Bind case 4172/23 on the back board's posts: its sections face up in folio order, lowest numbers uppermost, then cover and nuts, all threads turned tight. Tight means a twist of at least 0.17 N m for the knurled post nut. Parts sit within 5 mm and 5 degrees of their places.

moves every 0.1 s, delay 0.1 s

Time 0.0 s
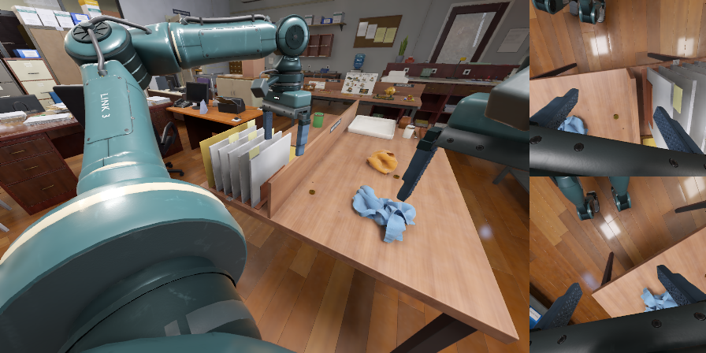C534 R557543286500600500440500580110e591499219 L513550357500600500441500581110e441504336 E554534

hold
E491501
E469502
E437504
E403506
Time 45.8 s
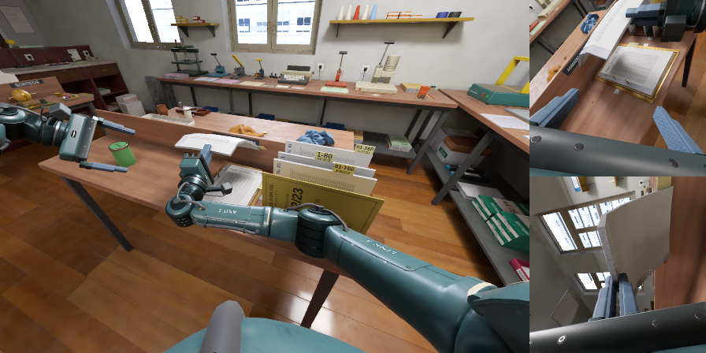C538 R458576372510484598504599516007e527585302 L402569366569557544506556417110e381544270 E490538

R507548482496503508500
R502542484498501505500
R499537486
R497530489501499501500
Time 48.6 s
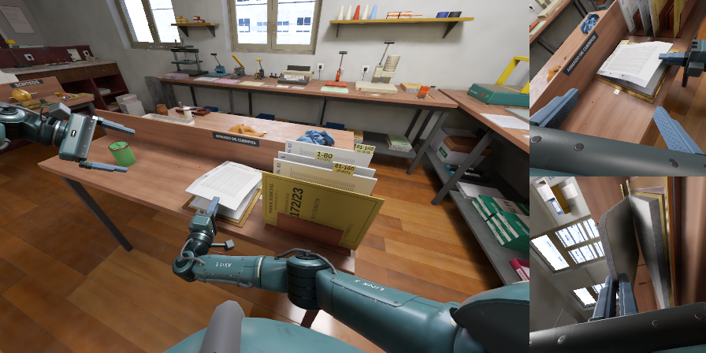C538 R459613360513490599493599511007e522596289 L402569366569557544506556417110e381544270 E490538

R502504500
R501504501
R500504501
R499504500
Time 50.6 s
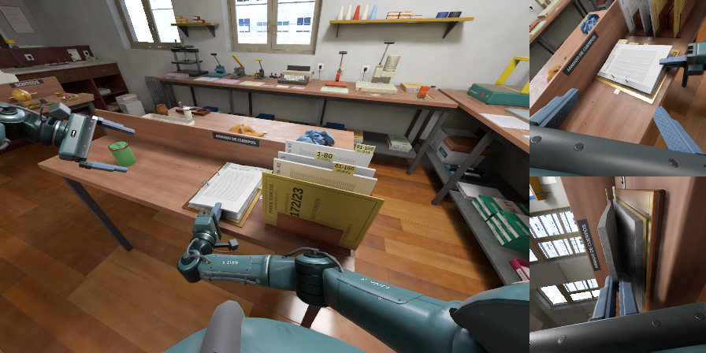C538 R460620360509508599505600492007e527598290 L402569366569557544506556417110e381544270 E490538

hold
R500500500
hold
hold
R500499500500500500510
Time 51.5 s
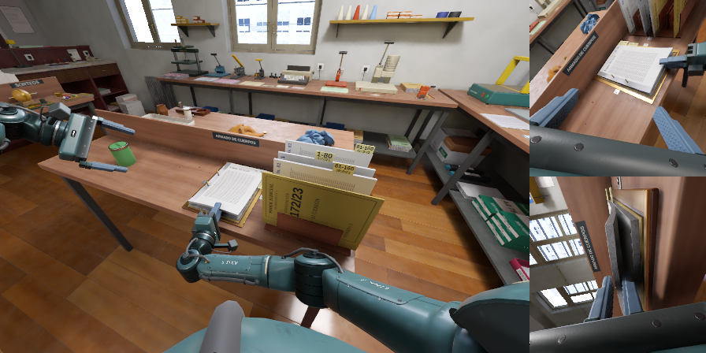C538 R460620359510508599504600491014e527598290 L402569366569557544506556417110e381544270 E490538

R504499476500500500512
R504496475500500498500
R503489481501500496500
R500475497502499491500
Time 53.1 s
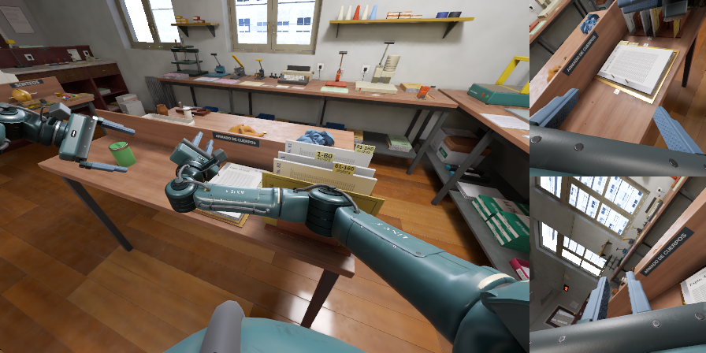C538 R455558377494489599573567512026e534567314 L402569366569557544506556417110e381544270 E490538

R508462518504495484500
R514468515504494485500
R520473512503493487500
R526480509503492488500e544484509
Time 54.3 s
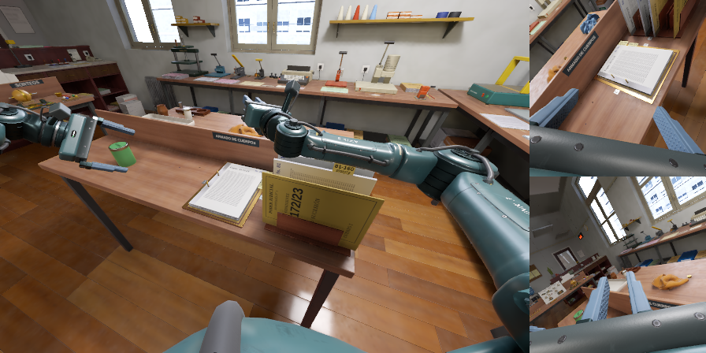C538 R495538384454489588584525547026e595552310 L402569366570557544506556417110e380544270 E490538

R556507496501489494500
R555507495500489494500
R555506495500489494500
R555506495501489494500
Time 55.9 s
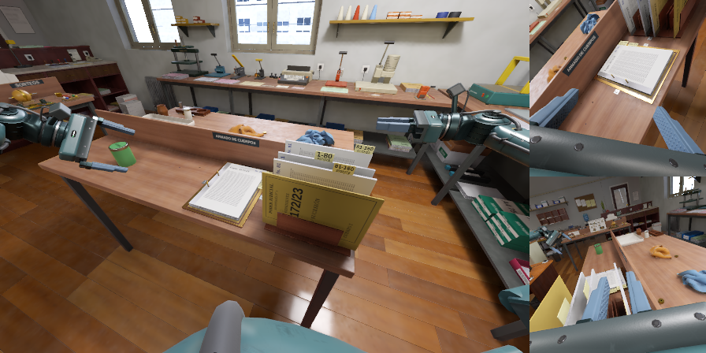C538 R583556376411517543543499590026e625548279 L402569366569557544506556417110e380544270 E490538

R504527500496494493500
R501513500498497496500
R500504500
hold
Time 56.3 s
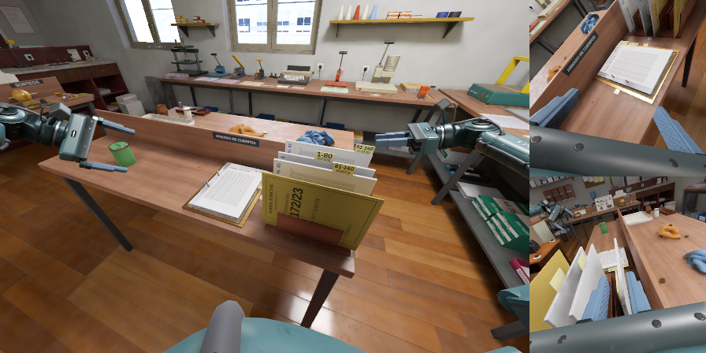C538 R585566376410526535536500593026e623549283 L402569366569557544506556417110e380544270 E490538

R500500500
R500501500
R499507500
R497516500
R496526500
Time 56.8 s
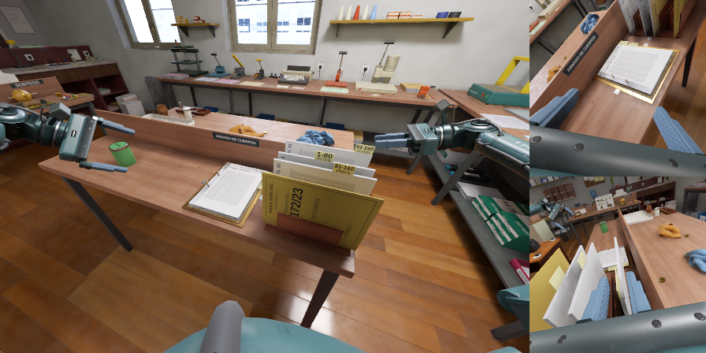C538 R585568376410526535536500593026e623550283 L402569366569557544506556417110e381544270 E490538

R496534501
R497540501
R498541501e494511507
R498540501
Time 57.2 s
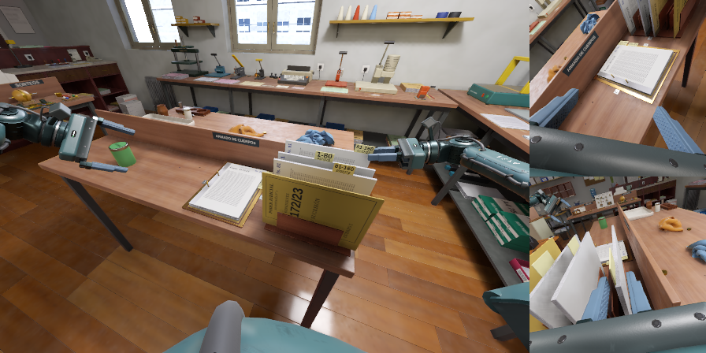C538 R583583376410526535536500593026e621555284 L402569366569557544506556417110e381544270 E490538

R498536501
R498527501
R499517501
R499508500
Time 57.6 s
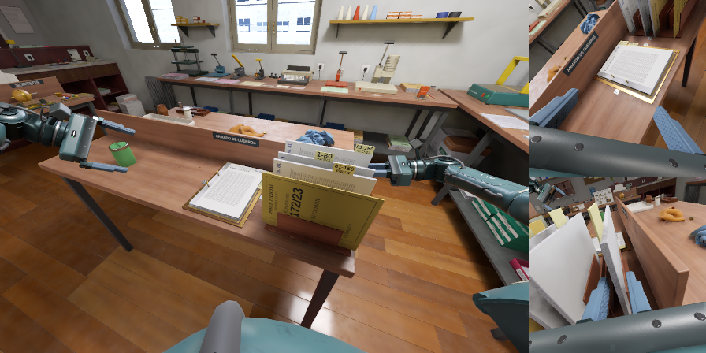C538 R582596377410526535536500593026e618559287 L402569366569557544506556417110e380544270 E490538

hold
hold
R501500500500500500474
hold
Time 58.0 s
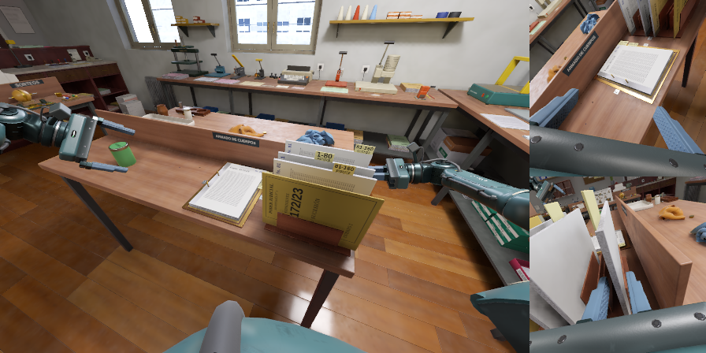C538 R582597377410526535536500593026e618560287 L402569366569557544506556417110e381544270 E490538

hold
hold
hold
hold
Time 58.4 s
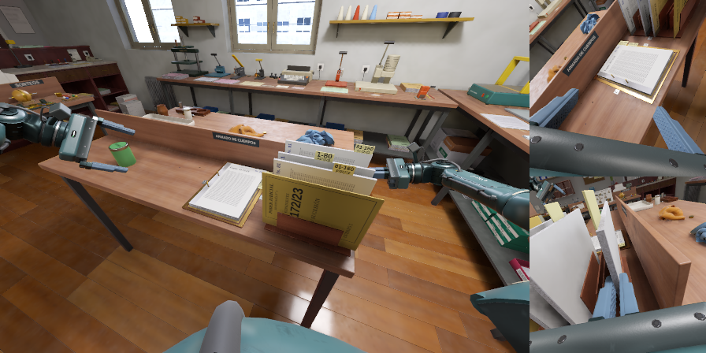C538 R582597377410526535536500593007e618560287 L402569366569557544506556417110e380544270 E490538

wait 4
R499501501
hold
hold
R499493500
R499484500
R499466500
R500452500
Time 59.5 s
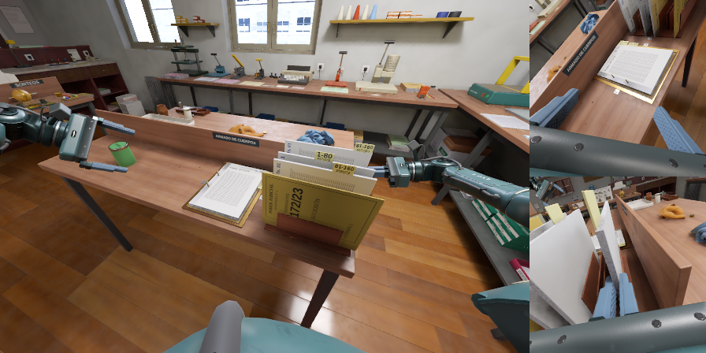C538 R582594377410528534536500593007e620557286 L402570366569557544506556417110e380544269 E490538

R500443500
R500442500501500503500
R500441500
R500441500
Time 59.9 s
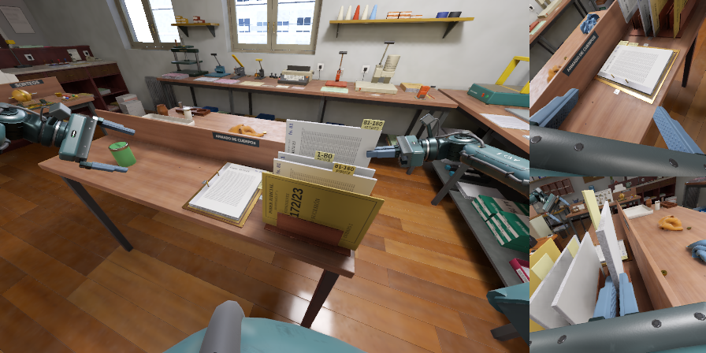C538 R582571377410527535536500593007e623550283 L402569366569557544506556417110e380544270 E490538

R499442500e501483501
R499442500501500503500
R496446500501501504500
R492452500500502504500
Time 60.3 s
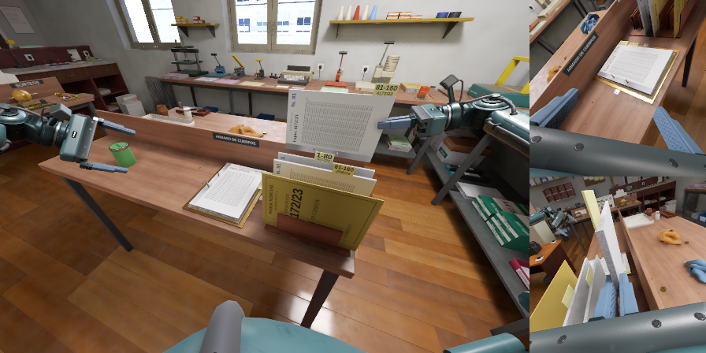C538 R582548377410527535536500593007e622544284 L402570366569557544506556417110e380544270 E490538

R483460500500503506500
R475467501500504508500
R466478501499506510500
R459488502497508511500
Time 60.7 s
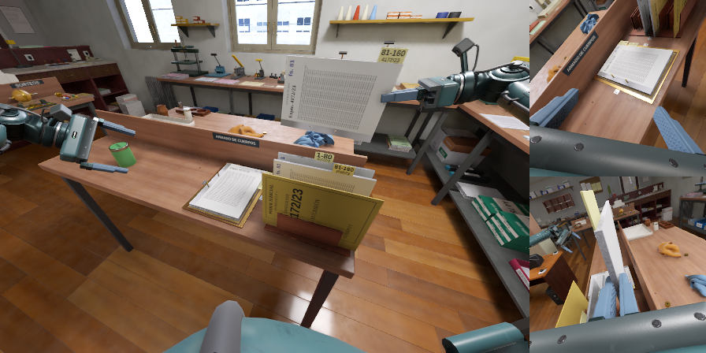C538 R574532377410521539541504591007e623542282 L402570366569557544506556417110e380544270 E490538

R451496502497509513500
R447500502497510514500
R446503502496511514500e500503499 Le499500500
R446504502496511514500e498502505
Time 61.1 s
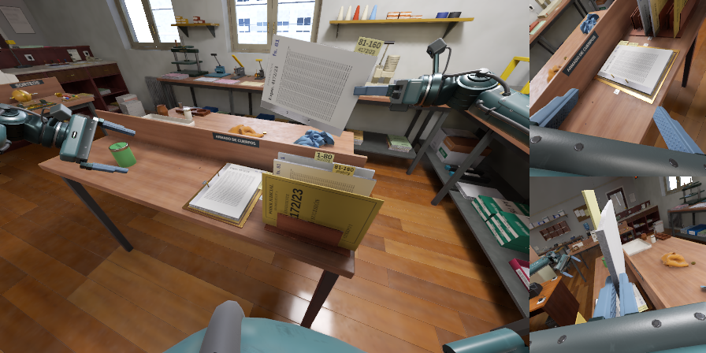C538 R553531378414507551551517584007e624544280 L402570366569557544506556417110e380544269 E490538

R446504502497510514500e494502513
R445504502497510514500e489502519
R445504502496510514500
R445504501496511514500
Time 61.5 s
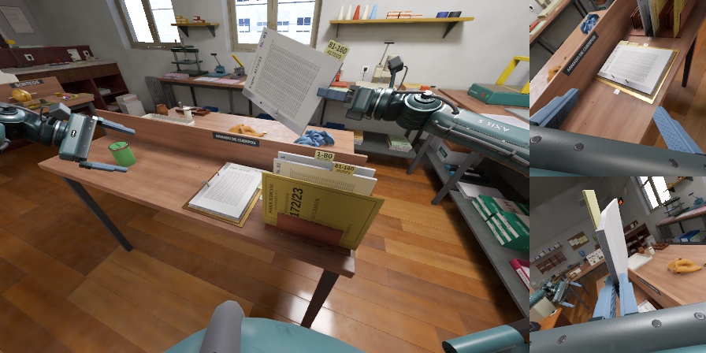C538 R530532379423494564559533574007e620543288 L402569366569557544506556417110e380544269 E490538

R446504501497511513500e473497534
R447503502497510513500e467499537
R447502502497510514500e460504538
R447505502496510513500e454512537
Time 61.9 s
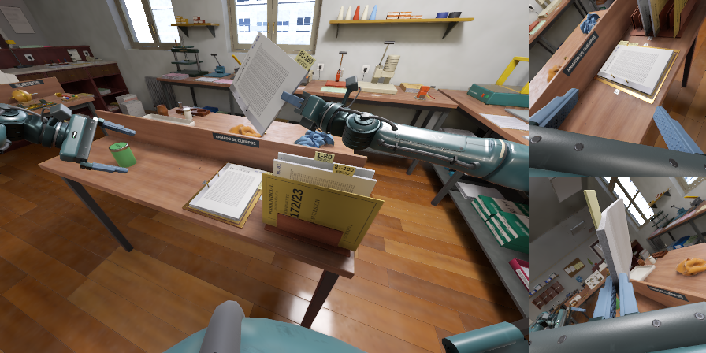C538 R508534380436484576562549562007e606543303 L402570366569557544506556417110e380544270 E490538

R447503502497510513500
R448503501498510513500
R447503501498511514500
R447504501497510514500e432516520
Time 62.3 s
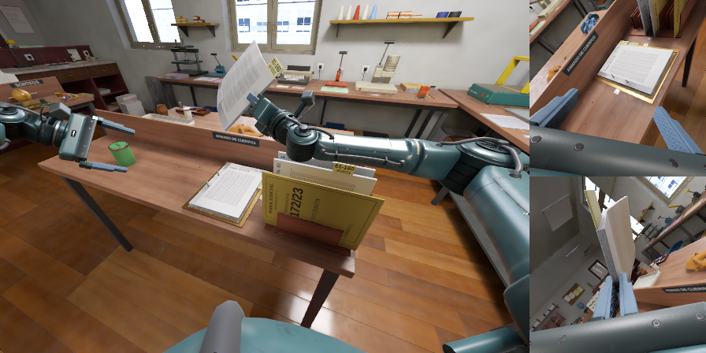C538 R485536381453478586559564549007e581550316 L402569366569557544506556417110e380544269 E490538

R449505500497510514500e430514513
R452507499497510514500
R458512498498509514500
R466517496497508514500
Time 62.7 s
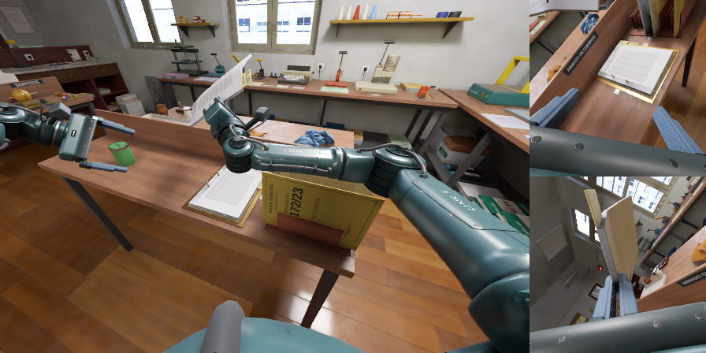C538 R464539381472477593551578535007e552557319 L402569366569557544506556417110e381544270 E490538

R475523494497508515500
R482529491497508515500
R490536490497508515500
R498540488496507515500e480522486
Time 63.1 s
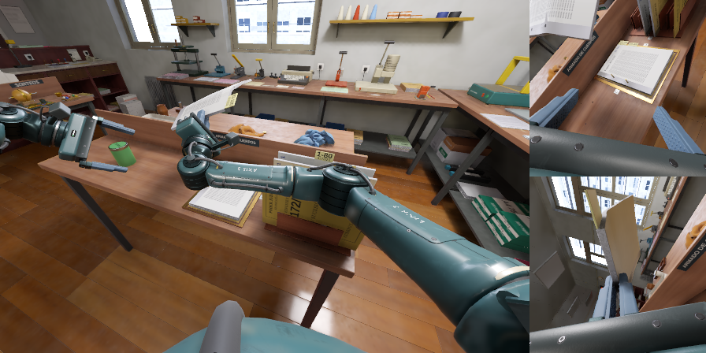C538 R455550378490479597537590523007e534567314 L402569366569557544506556417110e381544270 E490538

R506545487497506516500e489524487
R511550485497506516500e494528485
R514552485496506516500e497530484
R514552484496506516500e498529483
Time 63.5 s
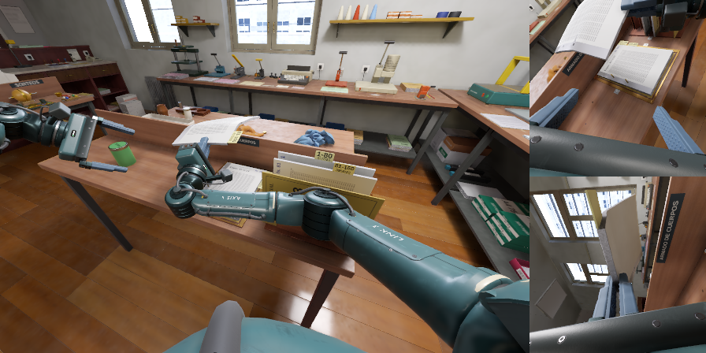C538 R457570373504485599517598514007e530578307 L402569366569557544506556417110e381544269 E490538

R511551484497505514500e497526483
R506545485499503510500
R502539486500501505500
R498535487
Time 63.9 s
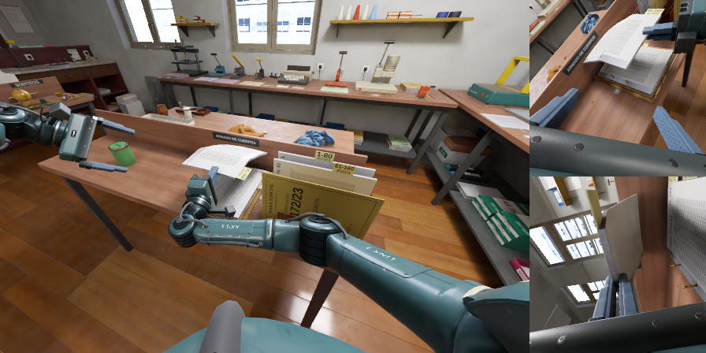C538 R461591366513492599499600508007e529588301 L402569366569557544506556417110e381544270 E490538

R497528489
R497524491502499500500
R498516494
R498510496
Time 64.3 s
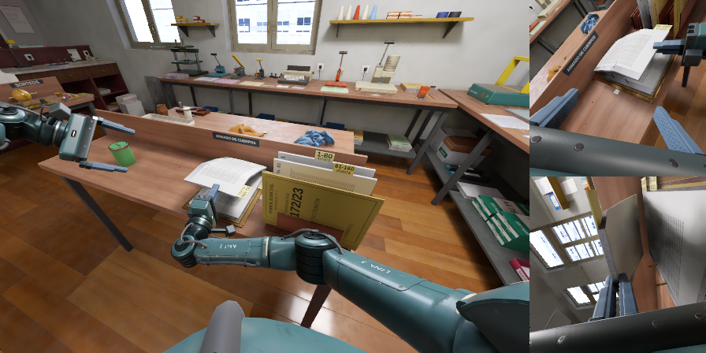C538 R460603362512493599498600508007e527592296 L402569366569557544506556417110e381544270 E490538

R499503498
hold
R501499500
R501499500502500499500
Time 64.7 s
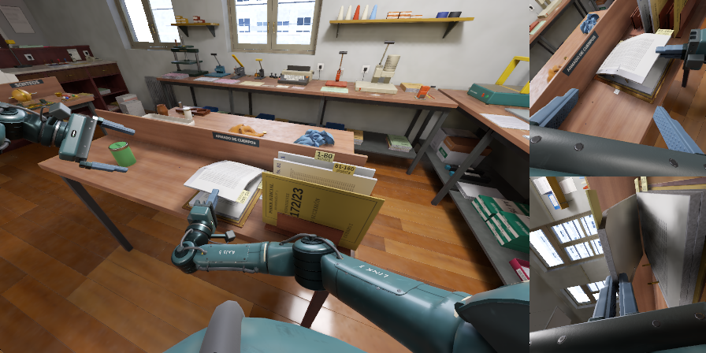C538 R460605361512493599498600508007e526592295 L402569366569557544506556417110e381544270 E490538

hold
R501501499
R501505497502501500500
R501509497
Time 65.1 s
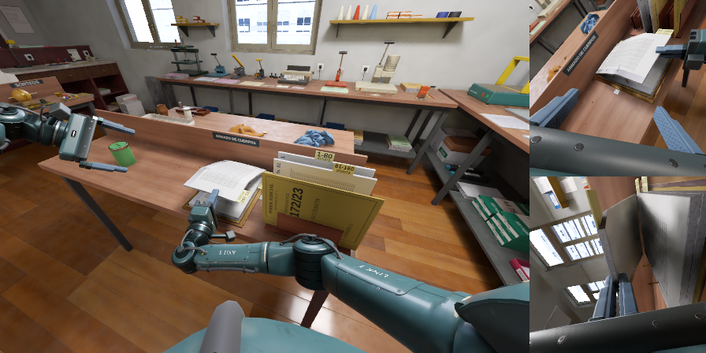C538 R460606361512492599498600508007e526593295 L402569366569557544506556417110e381544270 E490538

R500511497
R500512498
R500512498
R500510498501499500500
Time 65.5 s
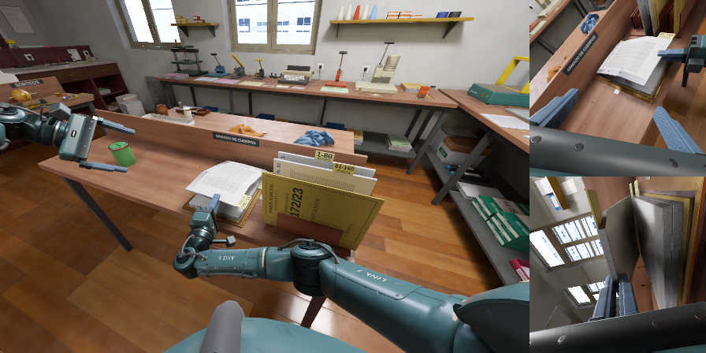C538 R460611360513492599498600509007e524594293 L402569366569557544506556417110e380544270 E490538

R500508499
R500506500
R499504499
R499504498
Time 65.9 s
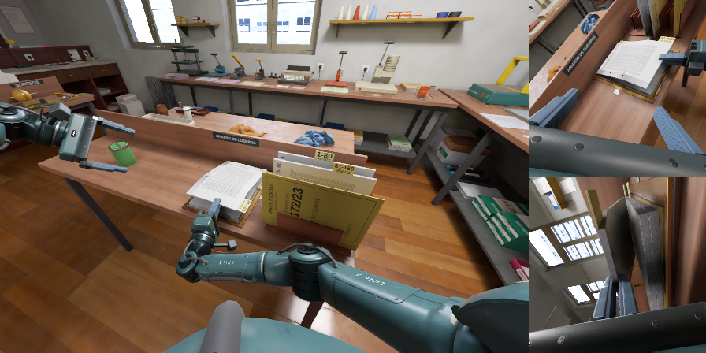C538 R460614360512492599498600508007e524595291 L402569366569557544506556417110e380544270 E490538

R499504498
R500504498
R501504498
R502504500
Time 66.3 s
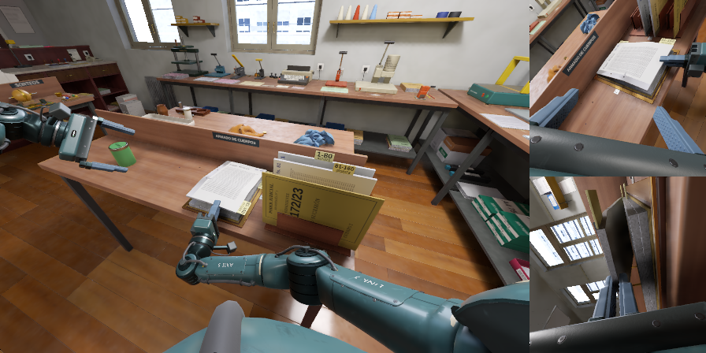C538 R460617359512492599498600508007e523595290 L402569366569557544506556417110e381544270 E490538

R502503501501500500500
R501502501499500501500
R499502500498500501500
R499500499497500499500
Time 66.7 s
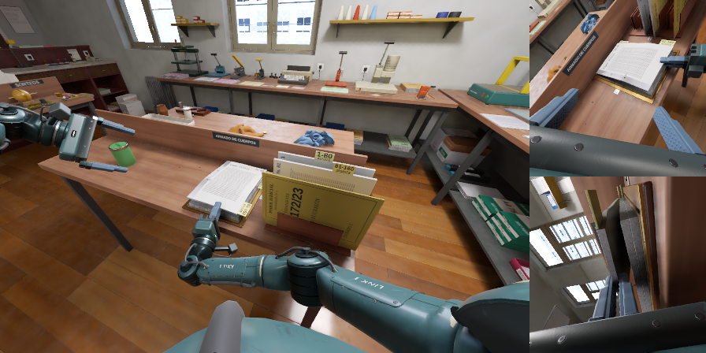C538 R460618359511494599497600507007e523596290 L402569366569557544506556417110e381544270 E490538

R500499499496500497500
R501497499496499494500
R502496500495499492500e509497509
R502498500495499493500
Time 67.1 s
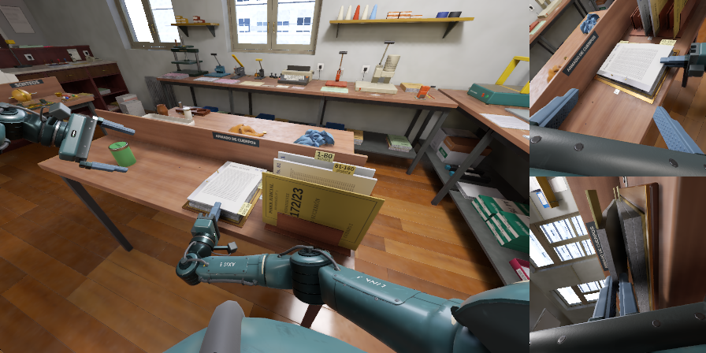C538 R460618359510500599503600499007e526595292 L402569366570557544506556417110e381544270 E490538

R501500501495500495500
R501503501496501500500
R500504500498501504500
R500504499499501504500
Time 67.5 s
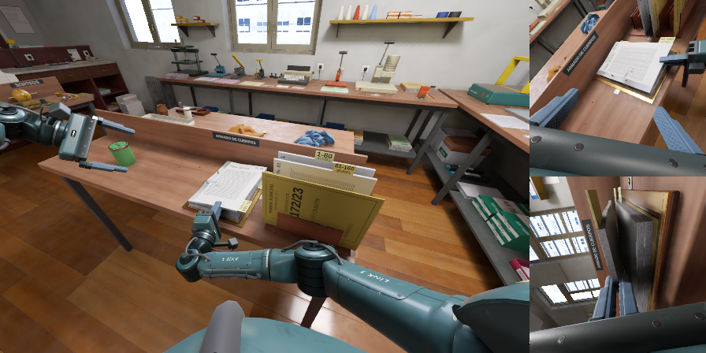C538 R460618359510507599506600492007e527595293 L402569366570557544506556417110e381544270 E490538

hold
hold
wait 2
R500499500500500500510
R500499500500500500507
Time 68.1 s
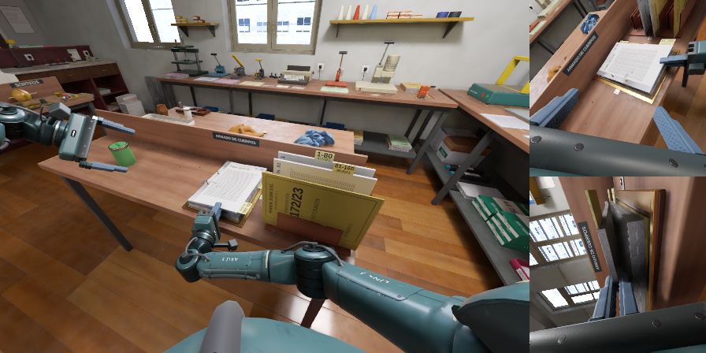C538 R460619359510508599503600492007e527595293 L402569366569557544506556417110e381544270 E490538

R501498499
R501497496
R503497487
R504498477500500499500
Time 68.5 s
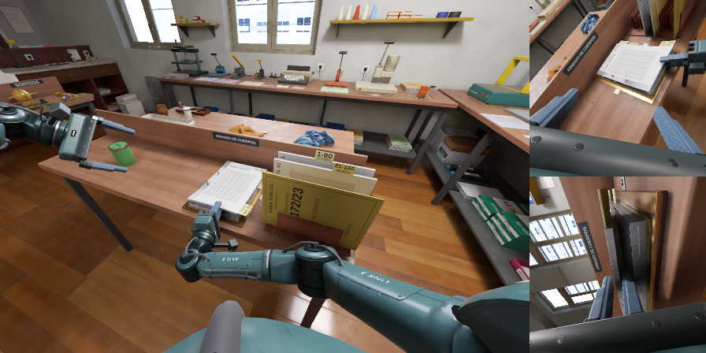C538 R461618357510508599503600492014e528596293 L402569366570557544506556417110e381544270 E490538

R504497475
R503493480500500497512
R501481497500499492500
R499469514501498488500
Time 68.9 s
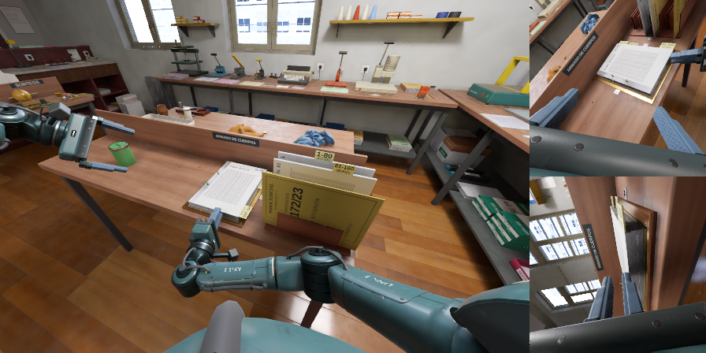C538 R462616349510508599507599491023e531597293 L402569366570557544506556417110e381544270 E490538

R497459528501497485500e503476524
R495456532501496483500
R495454533501496483500
R496455533501496483500
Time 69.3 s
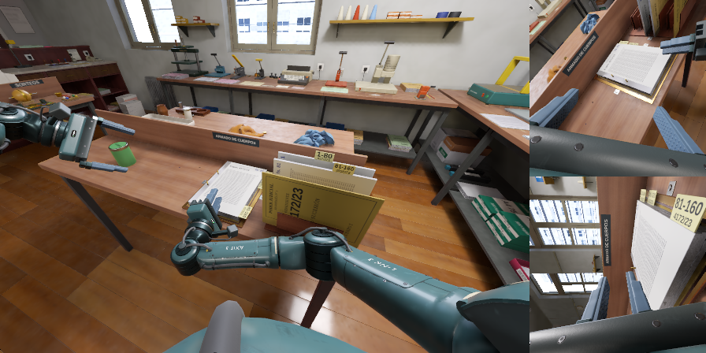C538 R460599361506505600529595494026e532587303 L402569366569557544506556417110e381544270 E490538

R496455534501496483500
R495454533501496482500
R495454533501496482500
R496455532501496483500e500465516
